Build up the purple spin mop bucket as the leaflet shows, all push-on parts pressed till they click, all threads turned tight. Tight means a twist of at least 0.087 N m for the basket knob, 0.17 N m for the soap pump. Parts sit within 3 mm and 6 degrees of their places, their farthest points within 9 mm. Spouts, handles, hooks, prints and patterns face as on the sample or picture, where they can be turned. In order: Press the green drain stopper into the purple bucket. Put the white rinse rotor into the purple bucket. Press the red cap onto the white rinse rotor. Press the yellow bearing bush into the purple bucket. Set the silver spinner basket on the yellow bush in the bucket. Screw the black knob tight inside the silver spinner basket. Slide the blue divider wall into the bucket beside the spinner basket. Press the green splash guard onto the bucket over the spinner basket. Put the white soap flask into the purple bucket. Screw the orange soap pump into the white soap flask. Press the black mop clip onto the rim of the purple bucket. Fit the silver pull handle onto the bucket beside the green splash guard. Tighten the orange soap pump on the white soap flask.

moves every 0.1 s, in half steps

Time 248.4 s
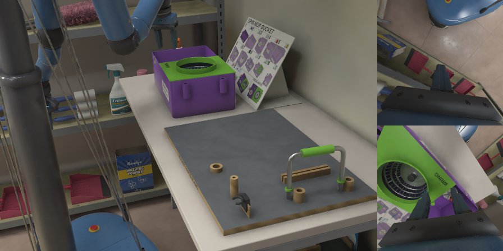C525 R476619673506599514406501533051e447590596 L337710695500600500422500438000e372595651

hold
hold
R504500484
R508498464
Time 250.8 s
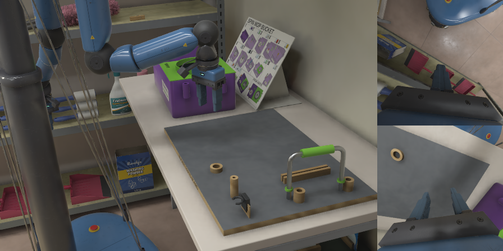C525 R513639562502600507431496572051e433595567 L337710695500600500422500438000e372595651

R527516392496518500500
R525518391497516501500
R524516392497516501500
R524514392495516502500
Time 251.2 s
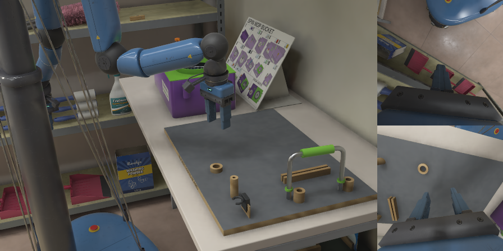C525 R518642538502600506441497581051e442595565 L337710695500600500422500438000e372595651

R522514392495516502500
R521514391496516500500
R521514391496518500500
R521512391495518502500
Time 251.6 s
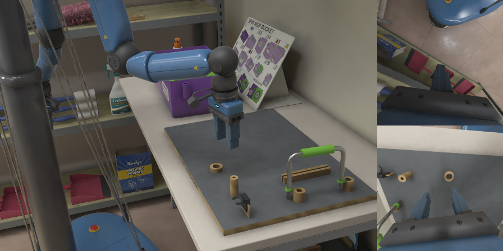C525 R522646514502600503452498587051e452593557 L337710695500600500422500438000e372595651

R520512388496516503500
R522512389497516501500
R521514391496516500500
R520516392495516502500
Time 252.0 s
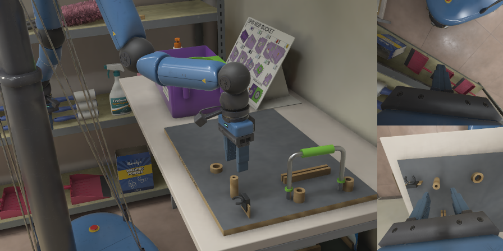C525 R526649490501600501463499593051e463588544 L337710695500600500422500438000e372595651

R518522399496516503500
R517526409497516501500
R511528438497512501500
R507524465497506501500
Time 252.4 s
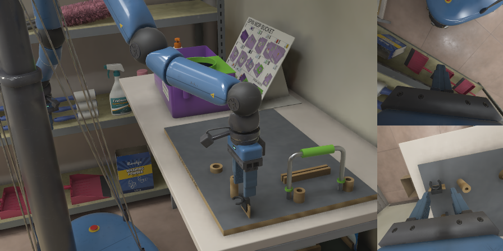C525 R528655474500600500472500596051e473578530 L337710695500600500422500438000e372595651

R505512487
R502502496
hold
hold
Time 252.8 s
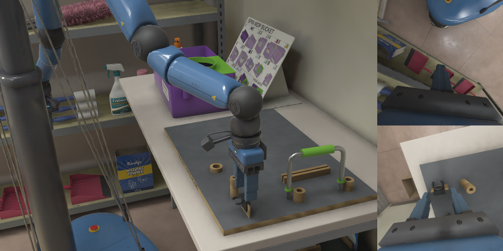C525 R529656473500600499472500596051e475577528 L337711695500600500422500438000e372595651

hold
hold
hold
hold
R501500498
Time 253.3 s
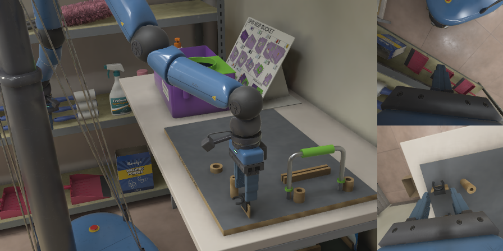C525 R529656472500600499472501596051e475577528 L337710695500600500422500438000e372595651

hold
hold
hold
R498508499
R498518499500500500487
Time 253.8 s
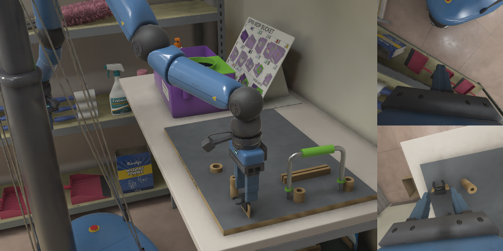C525 R529657472500600499472501596051e475576527 L337710695500600500422500438000e372595651

R500522500
R500520500
R500510500
R500502500
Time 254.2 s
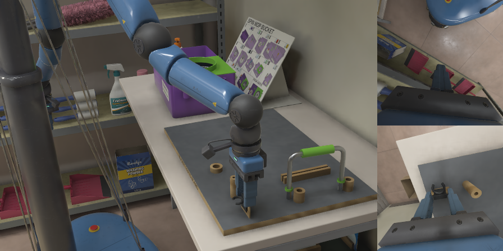C525 R529661472500600499472500596038e476575526 L337710695500600500422500438000e372595651

hold
R499500502500500500462
hold
hold
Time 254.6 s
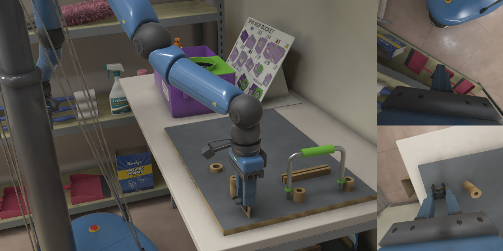C525 R529661472500600499472501596029e476575526 L337710695500600500422500438000e372595651

hold
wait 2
R500484500
R500466500
R501450498
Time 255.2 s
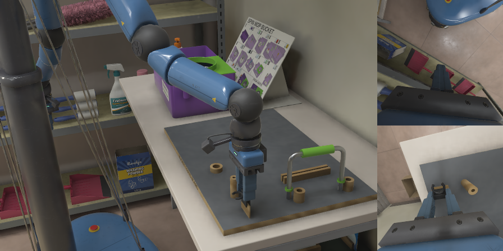C525 R529656472500600499472501596029e475576527 L337710695500600500422500438000e372595651

R500442504
R494444524
R489456551
R484466576
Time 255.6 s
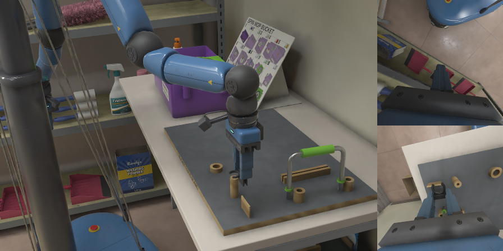C525 R527645480500600499472501596029e470582534 L337710695500600500422500438000e372595651

R482474597
R480482605
R479486607
R479488607
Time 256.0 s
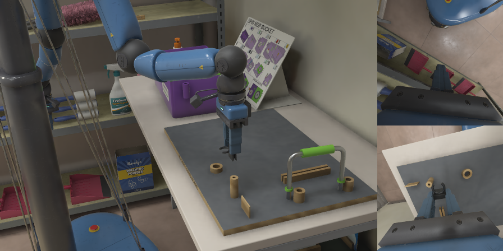C525 R523641502500600499472501596029e460590548 L337710695500600500422500438000e373595651

R481490606
R481492606
R480492608
R480490608
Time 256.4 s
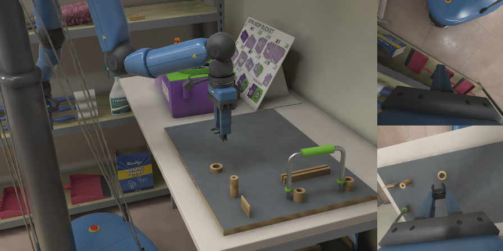C525 R519638526500600499472501596029e449594560 L337710695500600500422500438000e373595651

R480490608504502502500
R480490608
R481490606502500501500
R481488606500500500500
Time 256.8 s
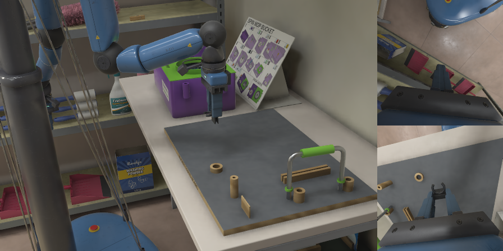C525 R514636549499600499473500596029e440595566 L337710695500600500422500438000e372595651

R480488605501500498500
R477490606502500496500
R477488606502502496500
R477486606503502495500
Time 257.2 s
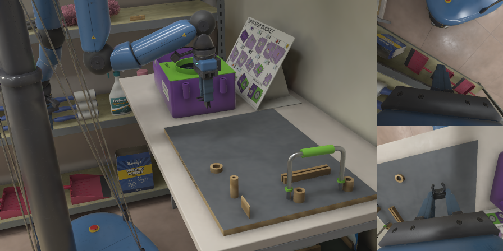C525 R509633572502600499474501597029e432595567 L337710695500600500422500438000e373595651

R475488605503500495500
R473488604505500496500
R471486605507500495500
R468484605507500495500
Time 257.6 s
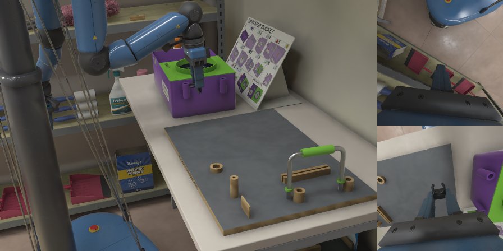C525 R503630595506600502474500597029e429595565 L337710695500600500422500438000e372595651

R466484605506500497500
R464482604508502498500
R461482602510502499500
R459482601510500499500
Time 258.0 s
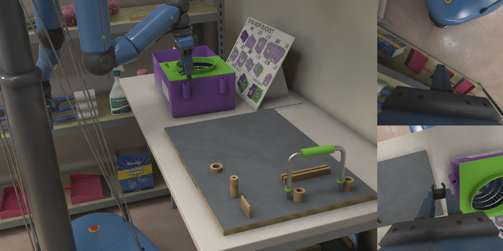C525 R495626617509599507475495597029e432595564 L337710695500600500422500438000e372595651

R456482602509500500500
R456484602508500502500
R455484601508500502500
R454484602507500504500
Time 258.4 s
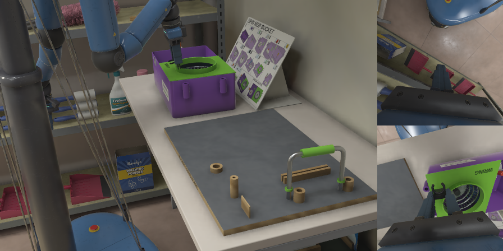C525 R485622639509599512475490596029e438595570 L337710695500600500422500438000e372595651

R454486602506500506500
R455488601504500505500
R455490601502500505500
R456494602500500504500
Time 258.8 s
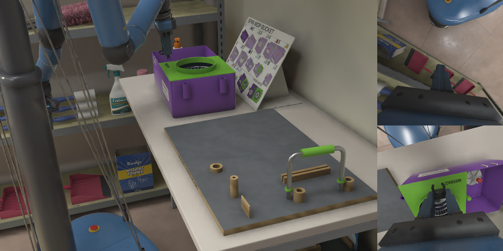C525 R475619661505599514476488596029e443594583 L337710695500600500422500438000e373595651

R460496603499500506500
R462498604497500505500
R464502604494500506500
R465508602491500504500
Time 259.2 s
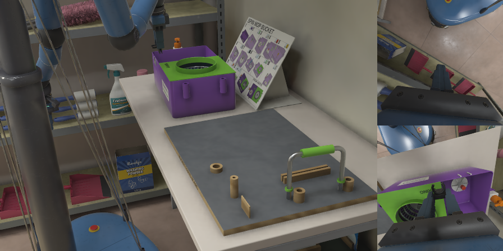C525 R467620683501600509476491597029e446588602 L337710695500600500422500438000e373595651

R468514601489500503500
R472524594488502505500
R477534581488502505500
R486534556
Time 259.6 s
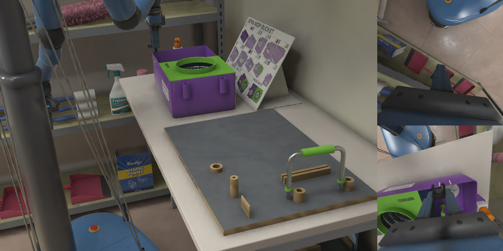C525 R461626702498600500477500597029e447576622 L337711695500600500422500438000e373595651

R493528530497500501500
R497516510
hold
hold
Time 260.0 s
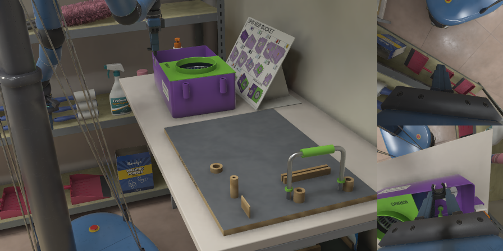C525 R461629704498600499477501597029e447573626 L337710695500600500422500438000e372595651

hold
hold
hold
hold
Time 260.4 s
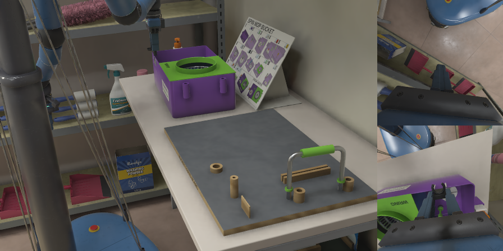C525 R461629704498600499477501597029e447573626 L337711695500600500422500438000e372595651

R500506500
R500514500
R500518500
R500520500
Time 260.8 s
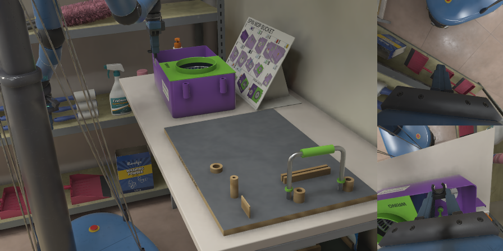C525 R461632704498600499477501597029e447572626 L337710695500600500422500438000e372595651

R500518500
R500512500
hold
hold
hold
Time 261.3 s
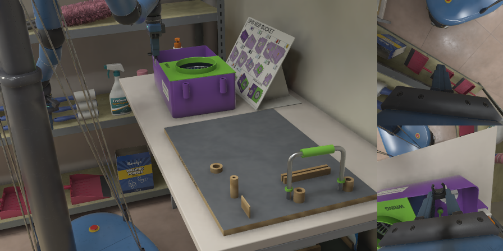C525 R461634704498600499477500597029e447572627 L337710695500600500422500438000e372595651

R498506499
R498514499
R500518500
R500522500
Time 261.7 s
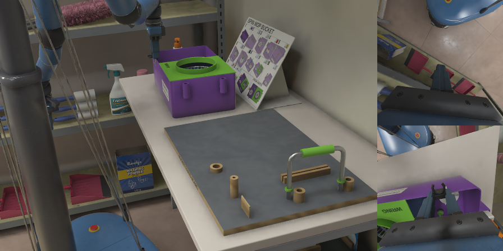C525 R461637704498600499477501597029e447572627 L337710695500600500422500438000e372595651

R500524500
R501534498
R501540498
R500542500
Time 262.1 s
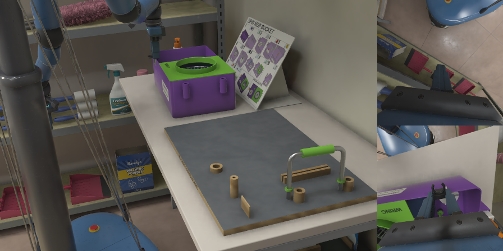C525 R461637704498600500477500597029e447571628 L337710694500600501422500438000e372595651

hold
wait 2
R500530500
R500520500
R500508500
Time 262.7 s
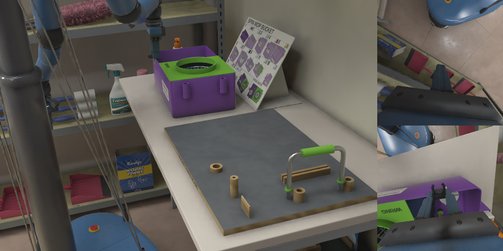C525 R461637704498600499477500597029e447572627 L337710695500600500422500438000e372595651

R500498500
R500496500
hold
hold
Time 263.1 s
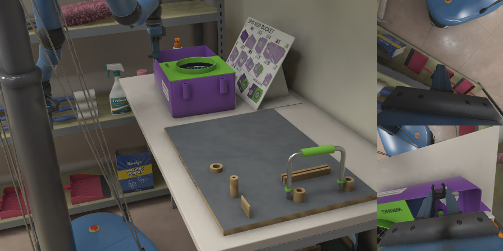C525 R461637704498600499477500597029e447573626 L337710695500600500422500438000e373595651

R499496502500500500514
hold
hold
hold
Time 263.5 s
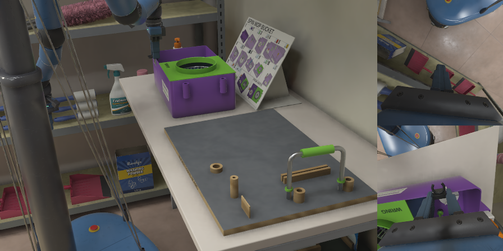C525 R461637705498600500477500597038e447572626 L337710695500600500422500438000e373595651

hold
R499500497
hold
hold
R501482498
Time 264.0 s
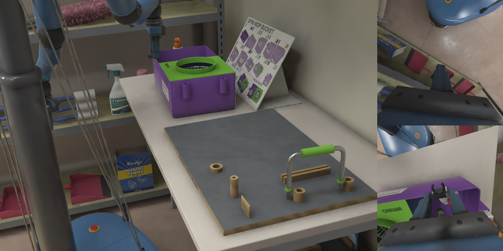C525 R461636705498600499477500597043e447572627 L337710695500600500422500438000e372595651

R503462495500500500503
R513464471
R527474442
R539484419501500498500
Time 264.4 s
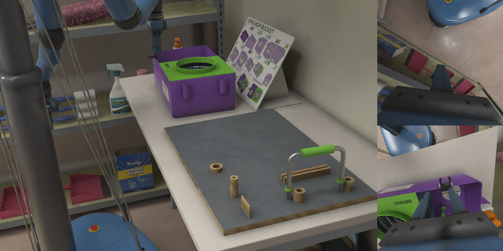C525 R464629698498600500477500597043e448577620 L337711695500600500422500438000e373595651

R547490405
R550494400500500496500
R552496401499500493500
R552498401499500493500
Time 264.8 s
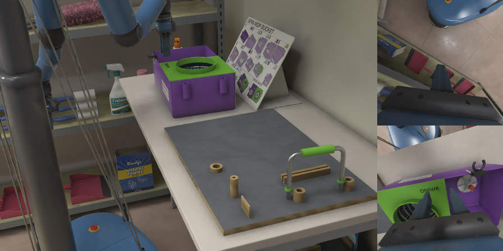C525 R475627677501600501478499597046e448587603 L337710695500600500422500438000e373595651

R552498401501500494500
R553498401501500494500
R553498401499502493500
R553500401499502493500
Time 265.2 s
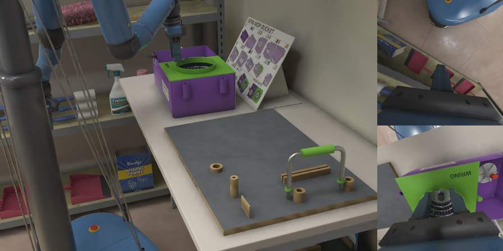C525 R486627655506600502478499598046e446592587 L337710695500600500422500438000e372595651

R553500402501500494500
R553498401501500494500
R553498401500502491500
R553500401500502491500
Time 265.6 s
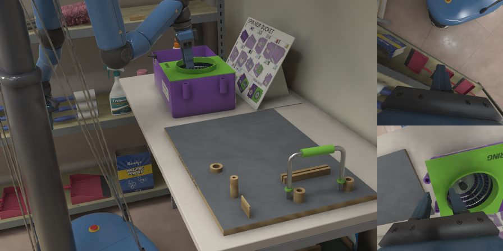C525 R498626633511599503479499598046e442595575 L337710695500600500422500438000e372595651

R553500401499500493500
R555500402499500493500
R555500402499502493500
R553500401499502493500
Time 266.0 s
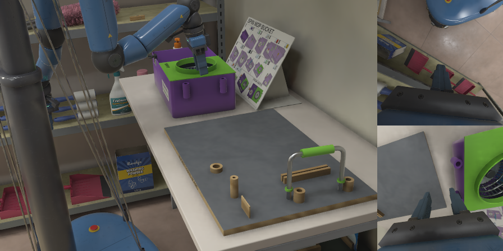C525 R510626612515599504479499598046e437595568 L337710695500600500422500438000e372595651

R553500401499500493500
R553500401499500493500
R556500401499502493500
R556502401499502493500
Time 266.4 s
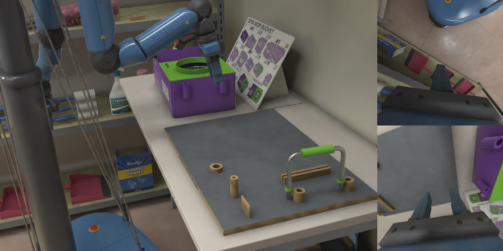C525 R521626590520598505480500598046e437595567 L337710695500600500422500438000e372595651

R555502402499502493500
R555502402498500495500
R554502400498500495500
R554502400499502493500
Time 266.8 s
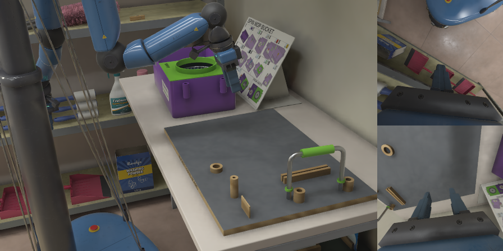C525 R533626568524597505480500598046e443595567 L337710695500600500422500438000e372595651

R554502400499502493500
R556502401499502493500
R556502401
R553502401500500496500
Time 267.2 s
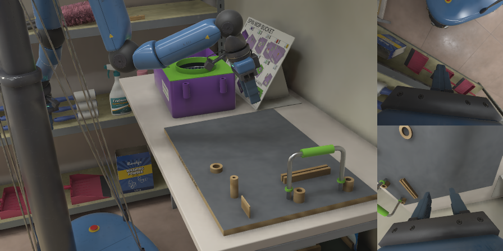C525 R544627546528596505482501598046e454593563 L337710695500600500422500438000e372595651

R554502400501500494500
R554504400499502493500
R553504401499502493500
R553502401
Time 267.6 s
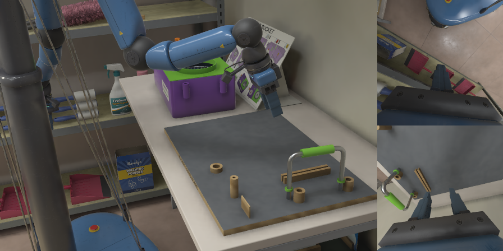C525 R556628524533594505482501598046e466589554 L337710695500600500422500438000e372595651

R553502401500500496500
R553504401501502494500
R551506402501502494500
R549508406501500494500
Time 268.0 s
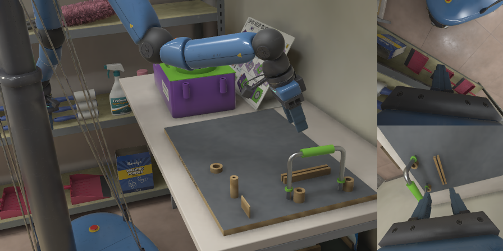C525 R568629502536593506483500598046e478580541 L337710695500600500422500438000e372595651

R547510414
R534512437499502497500
R521512461499502497500
R510508482
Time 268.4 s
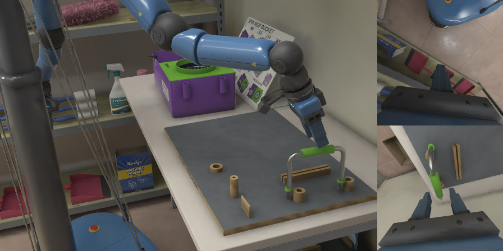C525 R575632488538592507483500599046e488569530 L337710695500600500422500438000e372595651

hold
hold
hold
hold
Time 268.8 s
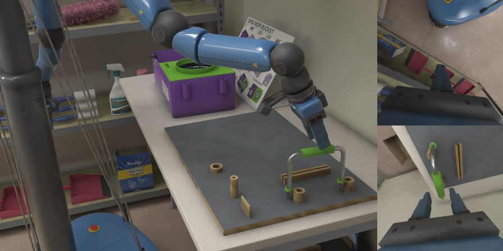C525 R575632487538592506483500599046e488569530 L337711695500600500422500438000e372595651

hold
R500506500
R500516500
R500526500
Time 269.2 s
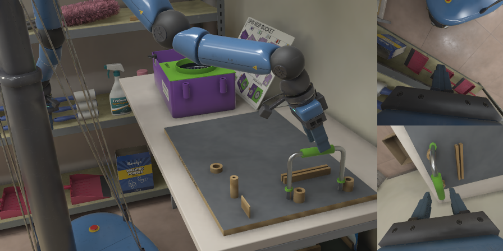C525 R575635487538592506483500599046e488568530 L337710695500600500422500438000e372595651

R500534500500500500485
R500530500
R500520500
hold
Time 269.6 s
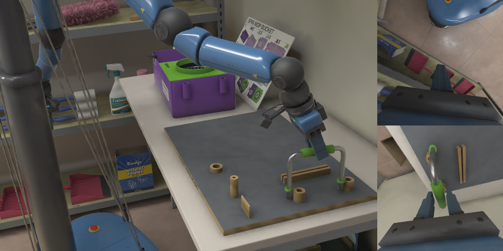C525 R575640487538592506483500599031e490567529 L337710695500600500422500438000e372595651

hold
R500500500500500500469
hold
hold
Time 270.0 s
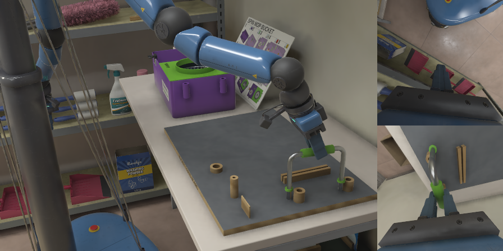C525 R576640487538592506483500599020e490566529 L337710695500600500422500438000e372595651

hold
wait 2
R498484499
R498466499
R500448500
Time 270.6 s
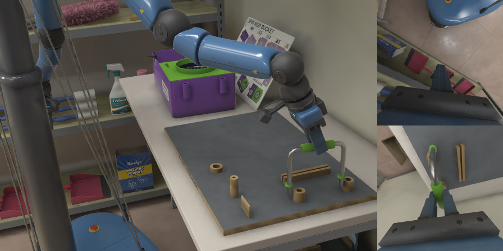C525 R575636487538592506483500599020e489568529 L337710695500600500422500438000e372595651

R499440506
R487458532
R474480561
R464490583
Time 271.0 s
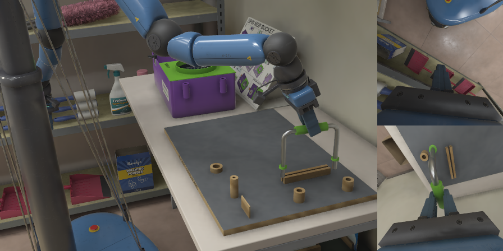C525 R572628496538592506483501599020e484575535 L337710695500600500422500438000e372595651

R459490596500498500500
R456488601
R454488602
R455486601503498499500
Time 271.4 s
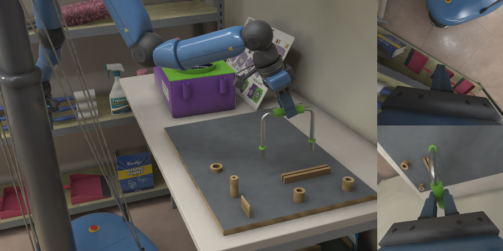C525 R562625518539592506483501598020e471586549 L337710695500600500422500438000e373595651

R455486601
R455486601500498500500
R455484601
R455484601502498501500
